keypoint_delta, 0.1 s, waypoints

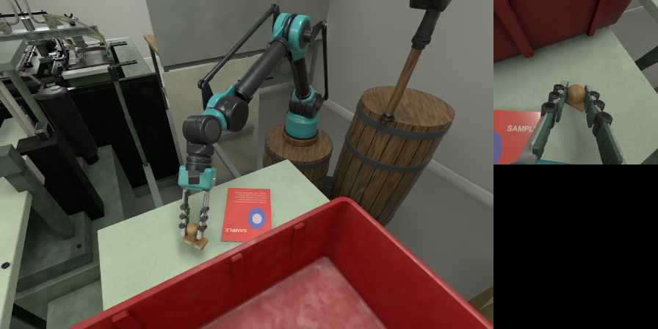R -142 531 349, -11 78 -62, -99 0 17, 28. Camera 636, 0 66 75, 100 1 0

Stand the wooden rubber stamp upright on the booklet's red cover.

R569494562471501505525501497
